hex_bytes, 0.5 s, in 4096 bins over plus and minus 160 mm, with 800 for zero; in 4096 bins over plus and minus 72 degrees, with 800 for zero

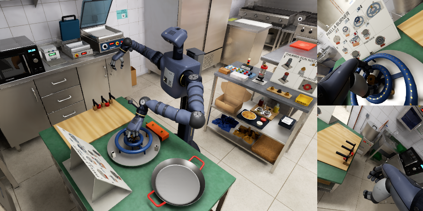R -320 722 1520, 0 100 0, -86 0 -50, 36, tips 15 22 124, 21 72 125, 4 73 126, -13 73 122, -28 75 110. L -140 862 872, -1 100 -1, 58 1 82, 37, tips 15 -21 124, 24 -72 126, 6 -72 125, -10 -40 66, -21 -39 60. Base. Camera 1819, 1 59 81, 100 -2 0

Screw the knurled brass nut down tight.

800800800800800800A058008008008008008008008008008008008008008008007FE8008007F57FA5FFAD48087C57FE80084C80080D834801800800800800800800800800800
